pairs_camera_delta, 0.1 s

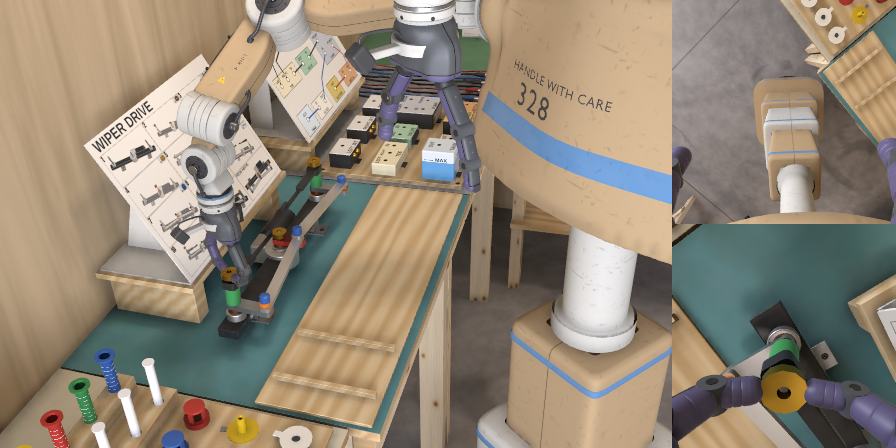R -183 93 1345, 7 84 54, -60 -40 70, 24, tips 0 -21 129, 0 20 130. L 96 -77 828, 7 84 54, -54 -42 73, 126, tips 0 75 146, 0 -74 147. Base. Camera 915, -7 -84 -54

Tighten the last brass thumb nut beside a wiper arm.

R: position x=-1 y=+0 z=-1 rotation rx=+1.2 ry=+15.1 rz=+10.2 grip=-16 thumb thumb_x=+0 thumb_y=+9 thumb_z=-4 index index_x=+0 index_y=-14 index_z=-6 | L: position x=+0 y=+0 z=+0 rotation rx=+0.0 ry=+0.0 rz=+0.0 | base forward=+0 left=+0 turn_left=+0.0
